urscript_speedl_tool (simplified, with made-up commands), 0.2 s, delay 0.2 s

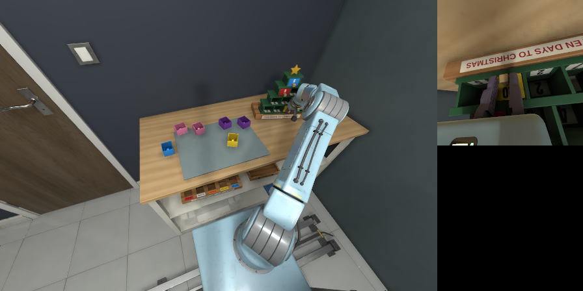R 431 553 780, -2 88 47, -100 0 -5, 21. Base. Camera 626, 0 75 66, 100 0 0

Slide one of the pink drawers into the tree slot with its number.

speedl(in_tool([0.085, 0.033, -0.058, 0.02, 0.01, 0.08]), a=5)
rq_move(182)
set_base([0.000, 0.000, 0.00])
